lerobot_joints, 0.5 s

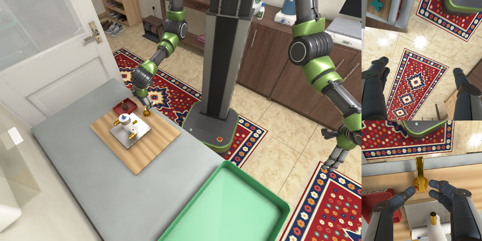R joints 3 2 84 -33 -96 -75, 456 -284 77, 3 10 -99, 32 94 10, 26, tips 0 -21 144, 12 22 146, -12 21 146. L joints 41 33 50 -27 -112 -45, 442 593 139, 0 0 -100, -100 0 0, 126, tips 0 75 145, 12 -74 147, -12 -74 147. Torso joints 773. Base. Camera 973 209 828, -53 -28 -80, -41 91 -5
{"right_j1.pos": 2.8, "right_j2.pos": 1.9, "right_j3.pos": 84.3, "right_j4.pos": -32.8, "right_j5.pos": -95.6, "right_j6.pos": -74.7, "right_grip.pos": 21, "right_thumb_x.pos": 0.0, "right_thumb_y.pos": -21.2, "right_thumb_z.pos": 144.3, "right_index_x.pos": 11.5, "right_index_y.pos": 22.3, "right_index_z.pos": 145.8, "right_middle_x.pos": -11.5, "right_middle_y.pos": 21.5, "right_middle_z.pos": 145.9, "left_j1.pos": 40.8, "left_j2.pos": 32.7, "left_j3.pos": 49.8, "left_j4.pos": -27.0, "left_j5.pos": -112.5, "left_j6.pos": -44.5, "left_grip.pos": 100, "left_thumb_x.pos": 0.0, "left_thumb_y.pos": 75.2, "left_thumb_z.pos": 145.4, "left_index_x.pos": 11.5, "left_index_y.pos": -74.1, "left_index_z.pos": 146.5, "left_middle_x.pos": -11.5, "left_middle_y.pos": -74.1, "left_middle_z.pos": 146.5, "t1.pos": 773.1, "forward.pos": 0.0, "left.pos": 0.0, "turn_left.pos": 0.0}

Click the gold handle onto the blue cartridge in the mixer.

{"right_j1.pos": 2.9, "right_j2.pos": 2.9, "right_j3.pos": 78.9, "right_j4.pos": -32.6, "right_j5.pos": -92.1, "right_j6.pos": -72.0, "right_grip.pos": 16, "right_thumb_x.pos": 0.0, "right_thumb_y.pos": -19.4, "right_thumb_z.pos": 145.6, "right_index_x.pos": 11.5, "right_index_y.pos": 18.6, "right_index_z.pos": 146.5, "right_middle_x.pos": -11.5, "right_middle_y.pos": 17.2, "right_middle_z.pos": 146.4, "left_j1.pos": 40.8, "left_j2.pos": 32.7, "left_j3.pos": 49.8, "left_j4.pos": -27.0, "left_j5.pos": -112.5, "left_j6.pos": -44.5, "left_grip.pos": 100, "left_thumb_x.pos": 0.0, "left_thumb_y.pos": 75.2, "left_thumb_z.pos": 145.4, "left_index_x.pos": 11.5, "left_index_y.pos": -74.1, "left_index_z.pos": 146.5, "left_middle_x.pos": -11.5, "left_middle_y.pos": -74.1, "left_middle_z.pos": 146.5, "t1.pos": 773.1, "forward.pos": -0.1, "left.pos": 0.0, "turn_left.pos": 0.0}
